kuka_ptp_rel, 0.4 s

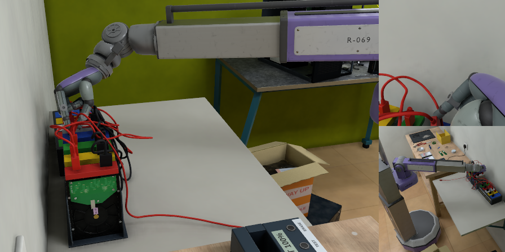R joints 46 85 255 51 -65 -31, 716 -446 193, 25 53 -81, 94 -33 8, 0, tips 12 38 121, 20 61 122, 7 33 70, -8 29 64, -17 30 56. Torso joints 705. Base. Camera 1011 405 604, -52 -74 -43, -82 57 2

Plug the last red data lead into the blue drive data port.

PTP_REL {A1 -0.04, A2 -0.33, A3 0.5, A4 -0.13, A5 0.30, A6 -0.33}
